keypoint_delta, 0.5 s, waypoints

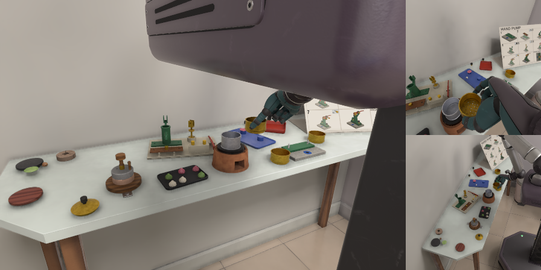R 148 204 641, -56 78 27, 44 0 90, 36, tips 16 12 125, 15 80 126, 6 45 63, -10 43 56, -22 42 51. Base. Camera 352, 0 36 93, 100 0 0

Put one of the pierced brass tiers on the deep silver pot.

R439514530507500514493500486t500513499i501487499m500500500r500500500l500500500 B500500500
